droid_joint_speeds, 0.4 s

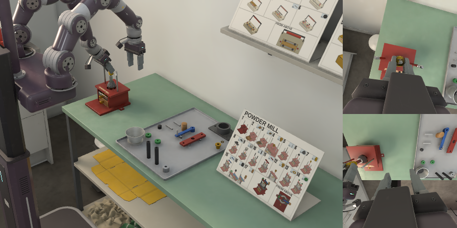R joints -12 35 17 84 0 43 1, 504 -97 1142, 1 0 -100, 19 -98 0, 53. L joints -15 27 45 97 27 -22 -10, 488 112 1044, 53 3 -85, 4 -100 -1, 21. Torso joints 914. Base. Camera -820 -1988 2276, 54 66 -52, 77 -63 0

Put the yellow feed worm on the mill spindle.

[0.00, 0.00, 0.00, 0.00, 0.00, 0.00, 0.00, 0.43, -0.01, 0.08, -0.01, -0.05, 0.05, 0.00, -0.04, 1.00, 0.000, 0.000, 0.000, 0.000]
